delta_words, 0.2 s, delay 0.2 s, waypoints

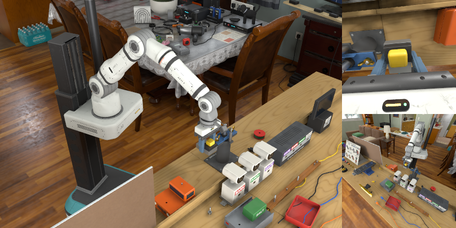R 138 961 1130, 0 100 1, -74 0 -67, 52. Base. Camera 1127, -1 57 82, 100 1 0

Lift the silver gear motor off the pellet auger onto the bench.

R left 20 down 95 near 19 tipaway 0 close 10
